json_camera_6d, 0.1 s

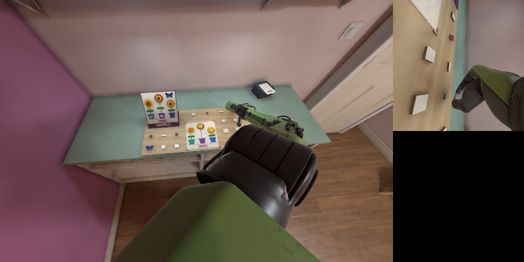R 260 -163 943, 38 -11 92, -82 -50 28, 7, tips 15 30 124, 15 61 125, 7 44 68, -10 42 60. Base. Head -46 57. Camera 756, 0 -54 -84
{"arm": {"position": [0.260, -0.163, 0.943], "rotation": [-0.427, 0.858, 0.284, -0.821, -0.500, 0.277], "gripper": 0.007, "thumb": [0.015, 0.030, 0.124], "index": [0.015, 0.061, 0.125], "middle": [0.007, 0.044, 0.068], "ring": [-0.010, 0.042, 0.060]}, "base": [0.000, 0.000, 0.000], "head": [-0.807, 1.003]}

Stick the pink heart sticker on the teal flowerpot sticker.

{"arm": {"position": [0.255, -0.160, 0.939], "rotation": [-0.400, 0.871, 0.284, -0.836, -0.474, 0.277], "gripper": 0.000, "thumb": [0.015, 0.035, 0.123], "index": [0.016, 0.057, 0.124], "middle": [0.007, 0.044, 0.068], "ring": [-0.010, 0.042, 0.060]}, "base": [0.000, 0.000, 0.000], "head": [-0.807, 1.003]}
